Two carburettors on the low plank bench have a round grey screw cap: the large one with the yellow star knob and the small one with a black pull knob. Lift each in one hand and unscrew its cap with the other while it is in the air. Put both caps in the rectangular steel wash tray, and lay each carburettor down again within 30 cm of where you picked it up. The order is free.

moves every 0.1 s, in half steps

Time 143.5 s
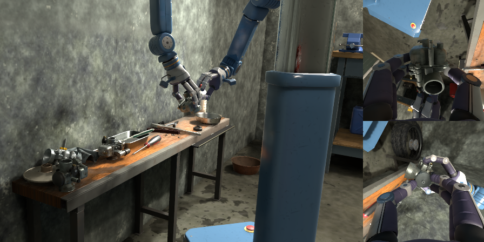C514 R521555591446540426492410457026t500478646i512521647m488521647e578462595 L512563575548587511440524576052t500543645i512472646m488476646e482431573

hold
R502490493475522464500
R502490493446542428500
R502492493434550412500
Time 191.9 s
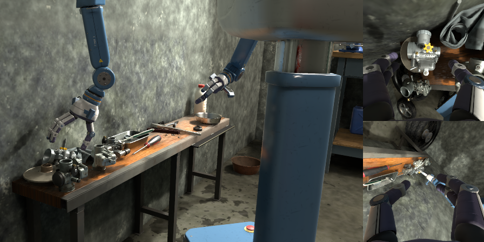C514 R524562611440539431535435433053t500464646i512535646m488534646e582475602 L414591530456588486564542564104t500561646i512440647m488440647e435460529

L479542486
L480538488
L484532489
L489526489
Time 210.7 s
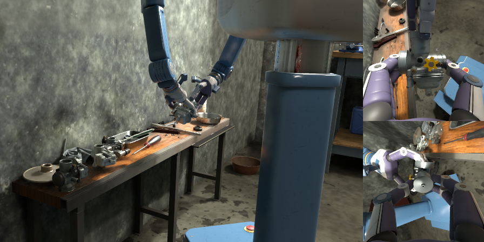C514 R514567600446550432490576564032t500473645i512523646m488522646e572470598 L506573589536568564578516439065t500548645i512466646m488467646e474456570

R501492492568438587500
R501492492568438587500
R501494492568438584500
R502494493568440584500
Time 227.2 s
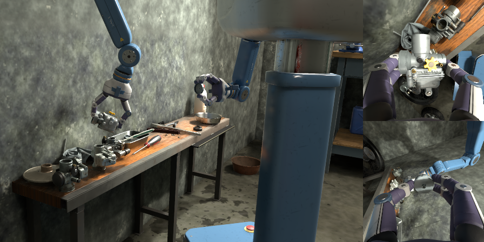C514 R519550580430488430492404525032t500474645i512523646m488524646e576479598 L438577546466594503592532524065t500548645i512466646m488467646e434446524

L394514415484444502500
L401520415487448500500
L411534425490456497500
L427546443496470498500
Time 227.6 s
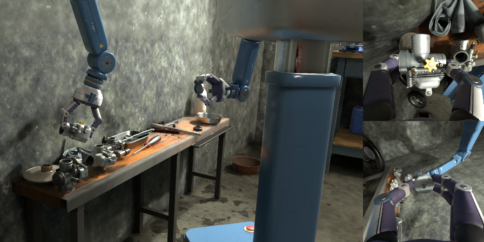C514 R519550580430488430492404525032t500474645i512523646m488524646e576479598 L420582532469594484579535550065t500548645i512466646m488467646e430452510

L444560460497484500500
L461566472
L478560484
L487546487
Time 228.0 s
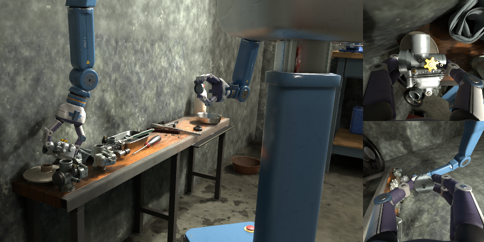C514 R519550580430488430492404525032t500474645i512523646m488524646e576479598 L408597525472594480574534557065t500548645i512466646m488467646e433462524

L497528490
L502516493
L505510494
L507510492
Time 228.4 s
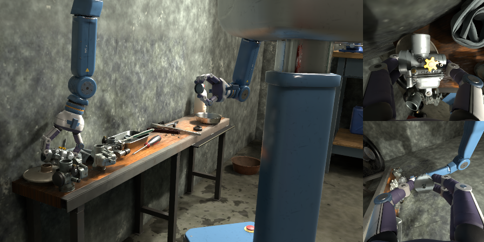C514 R520550580430488430492403525032t500474645i512523646m488524646e576479598 L407602525472594480574535557065t500548645i512466646m488467646e436467529

L503508490
hold
hold
hold
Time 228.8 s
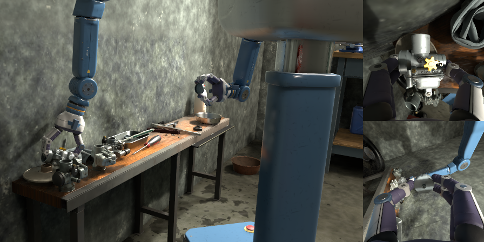C514 R520550580430488430492403525032t500474645i512523646m488524646e576479598 L407603525471593478574536557065t500548645i512466646m488467645e437468531

hold
R496496495
R495496496
hold
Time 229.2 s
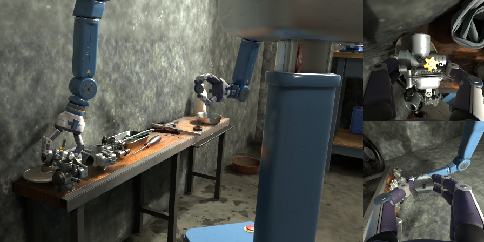C514 R519550580430488430492403525032t500474645i512523646m488524646e576479598 L407603525471593478574536557064t500548645i512466646m488466645e437468531

R498498497
hold
hold
L501508489t500484498i500509500m500510499
Lt500499500i500501500m500501500
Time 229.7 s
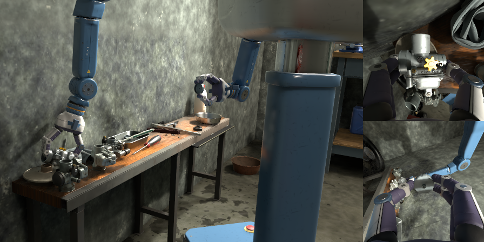C514 R519550580430488430492403525032t500474645i512523646m488524646e576479598 L407603525471593478574536557065t500548645i512466646m488466645e437468531

Lt500502500i500498501m500498501
Lt500504500i500496501m500496501
L504504489t500509500i500483501m500483502
Lt500518501i500472501m500471502
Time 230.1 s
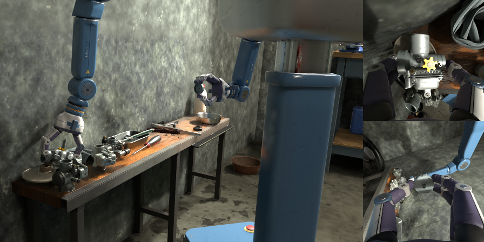C514 R519550580430488430492403525032t500474645i512523646m488524646e576479598 L407604525472594479574535557077t500556645i512461645m488462644e436468530

Lt500511500i500469500m500469500
Lt500504500i500469499m500469499
Lt500498500i500469497m500468497
Lt500498500i500493499m500491499
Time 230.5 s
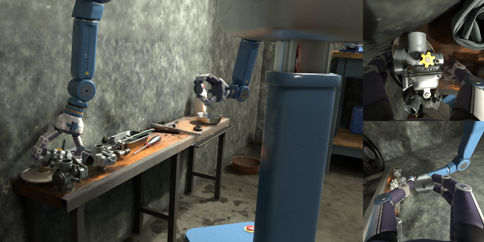C514 R519550580430488430492403525032t500474645i512523646m488524646e576479598 L407604525472594480574534557119t500563645i512427644m488427644e437469530

Li500507502m500506502
Li500512502m500512502
L507496492500500500500i500509502m500509502
Lm500505501
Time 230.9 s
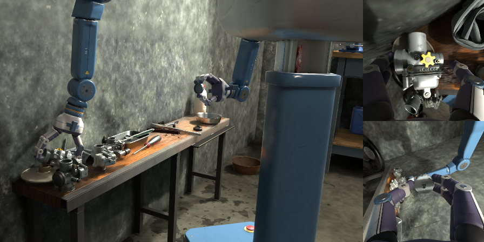C514 R519550580430488430492403525032t500474645i512523646m488524646e576479598 L407604525472594480574534557108t500562645i512437646m488437646e436469530

hold
Li500501500
hold
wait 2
L507496492
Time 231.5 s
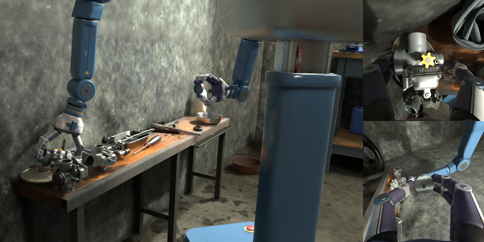C514 R519550580430488430492403525032t500474645i512523646m488524646e576479598 L407604525472594480574534557106t500562645i512439647m488439647e437469530

hold
hold
hold
L507486492
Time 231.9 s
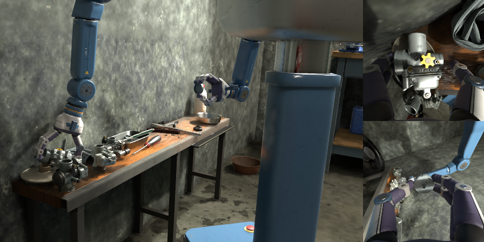C514 R519550580430488430492404525032t500474645i512523646m488524646e576479598 L406604525472594480574534557106t500562645i512439647m488439647e437469530

L507476492
L509462493
L513450497
L520432502
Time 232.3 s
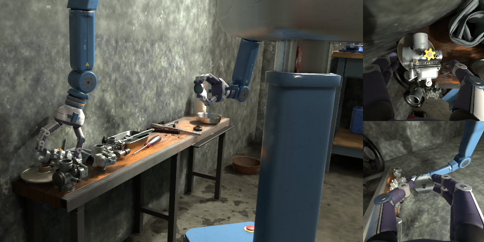C514 R519550580430488430492404525032t500474645i512523646m488524646e576479598 L408596526472594480575534557106t500562645i512439647m488439647e434462525

L524422512501502502500
Rm500478492 L535426531506510505500
L543436552512520509500
L556450568519530511500
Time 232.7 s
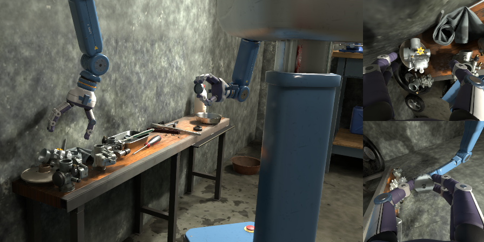C514 R519550580430488430492403525032t500474645i512523646m488524646e576479598 L414584534468594487577534553106t500562645i512439647m488439647e430452513

L566462575524536512500
L580472567526538508500
L591478556528540503500
L602484540532540498500
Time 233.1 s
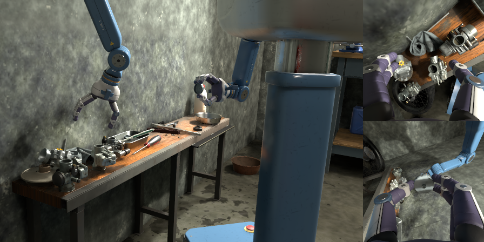C514 R519550580430488430492404525032t500474645i512523646m488524646e576479598 L432577552463591517589530535106t500562645i512439647m488439647e432448518

L606488529534538494500
L607490520535534490500
L608490518536532487500
L609490516538532481500
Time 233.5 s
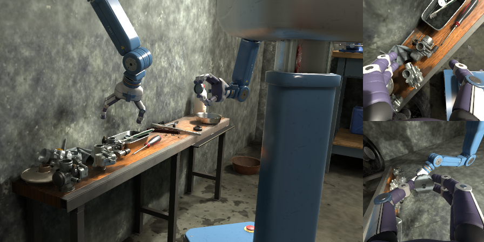C514 R519550580430488430492403525032t500474645i512523646m488524646e576479598 L455575558476585546597517519106t500562645i512439647m488439647e434452524

L606488516540532476500
L602486514542532472500
L599482514543532467500
L595476515542534462500
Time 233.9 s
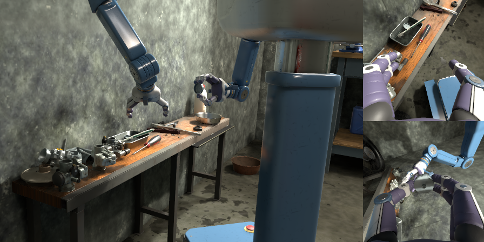C514 R519550580430488430492403525032t500474645i512523646m488524646e576479598 L474571563500572569600498502106t500562645i512439647m488439647e435460529

L592470514541536461500
L590460511540538456500
L583452509537538456500
L576444507534540456500
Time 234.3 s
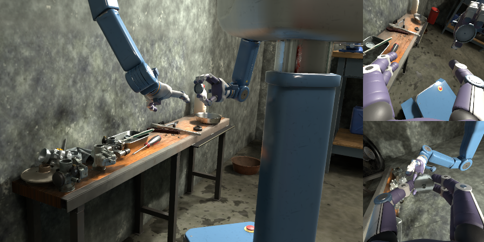C514 R519550580430488430492403525032t500474645i512523646m488524646e576479598 L495561567541542581591470470106t500562645i512439647m488439647e437466532

L568438503532540457500
L555440495526538462500
L539450492519530470500
L522468493512520480500
